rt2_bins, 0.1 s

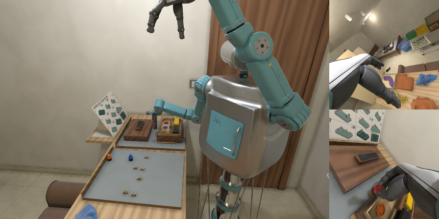R 135 -638 146, 0 1 -100, -34 -94 -1, 10, tips 15 31 125, 24 57 126, 6 56 126. L 441 8 828, 20 -1 -98, -98 0 -20, 96, tips 15 12 123, 21 -106 124, 4 -106 125. Base. Camera 801 566 847, -49 -78 -39, -85 53 -1

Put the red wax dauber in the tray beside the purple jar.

0 114 117 128 129 128 114 255 128 128 128 128 128 128 128 128 128 128 128 128 128 128 128 0 128 128 128 128 128 128 128 128 128 128 128 128
